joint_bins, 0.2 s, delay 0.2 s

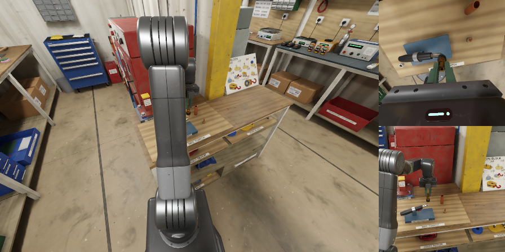R joints 6 33 76 0 71 162, 568 -122 1057, -1 0 -100, 21 -98 0, 14. Torso joints 477. Camera -87 -14 1524, 72 -12 -69, -17 -99 0

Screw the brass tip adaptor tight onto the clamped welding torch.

128 128 128 128 128 128 66 128
